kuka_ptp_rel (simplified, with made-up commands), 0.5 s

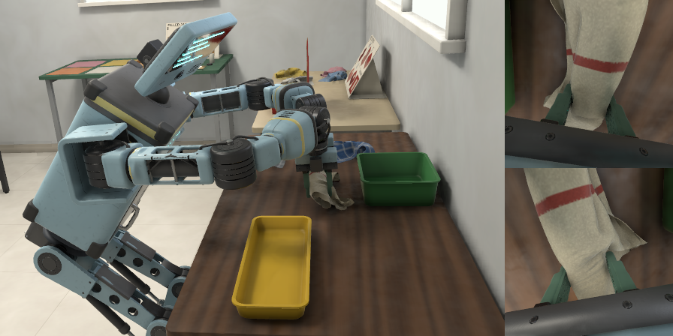R joints 129 17 -87 77 90 -93 -30, 601 -65 50, 6 1 -100, 100 0 6, 47. L joints 131 17 -90 79 91 -91 -28, 596 67 49, 7 1 -100, -100 0 -7, 43. Torso joints 273. Base. Camera 609 -1431 645, -13 93 -35, 99 11 -6

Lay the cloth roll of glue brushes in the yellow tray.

R: PTP_REL {A1 3.34, A2 4.63, A3 3.15, A4 7.90, A5 8.33, A6 -7.02, A7 7.78}
R: GRIP(40.6)
L: PTP_REL {A1 3.87, A2 -1.25, A3 2.53, A4 2.01, A5 8.40, A6 -6.05, A7 0.74}
L: GRIP(35.5)
SET_torso({t1 -0.9})
